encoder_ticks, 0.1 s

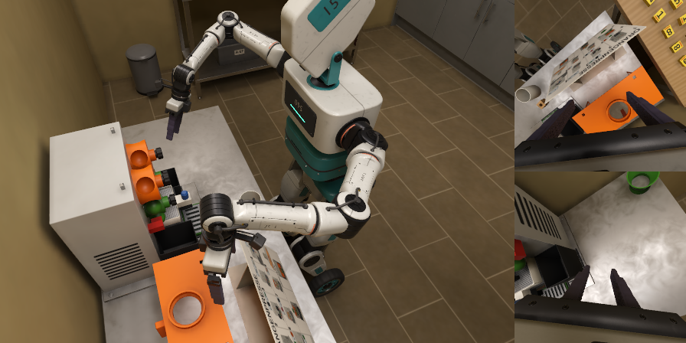R joints 116 63 -123 107 87 -61 -97, 519 -326 221, 34 5 -94, -58 -77 -25, 50. L joints 107 45 -87 60 93 -109 -17, 548 394 372, 0 0 -100, 54 84 0, 124. Torso joints 359. Base. Camera 631 778 1190, -27 -60 -75, -92 40 0
3370,2763,647,3261,3037,1353,940,50,3264,2563,1055,2725,3104,811,1849,124,359,0,0,2048

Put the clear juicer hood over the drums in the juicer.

3370,2762,647,3260,3038,1354,939,50,3263,2561,1054,2723,3104,811,1848,124,359,38,0,2048
